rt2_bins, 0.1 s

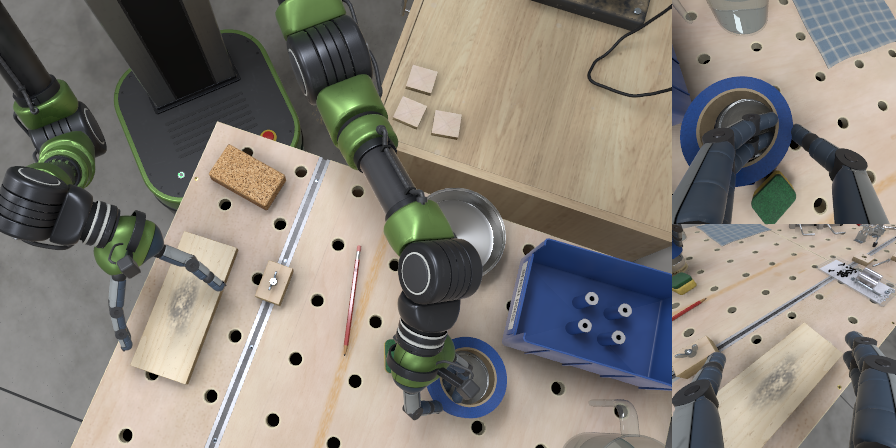R 655 -142 85, 78 5 -63, 14 -99 9, 126, tips 0 -75 146, 12 74 147, -12 74 147. L 929 157 70, 55 13 -82, 32 -94 7, 12, tips 0 14 144, 12 -15 147, -12 -16 146. Camera 842 38 930, -23 10 -97, 42 91 -1

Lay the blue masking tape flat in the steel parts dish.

0 128 128 128 128 128 128 0 128 128 128 128 128 128 128 128 128 114 133 136 127 126 132 255 128 128 128 128 128 128 128 128 128
